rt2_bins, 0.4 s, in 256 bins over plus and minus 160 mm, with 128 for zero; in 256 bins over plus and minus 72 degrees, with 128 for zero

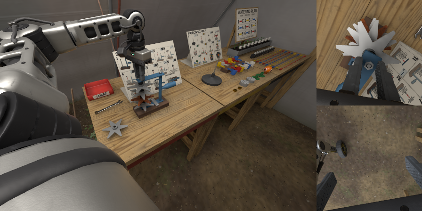R 160 -553 1091, 0 0 -100, 0 -100 0, 110. L 405 447 1024, 0 0 -100, -3 100 0, 22. Base. Head 43 43. Camera 101 56 1298, 54 50 -68, 68 -74 0

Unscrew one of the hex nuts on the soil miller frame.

0 128 128 128 128 128 128 0 128 128 127 128 128 123 255 128 128 128 128 128
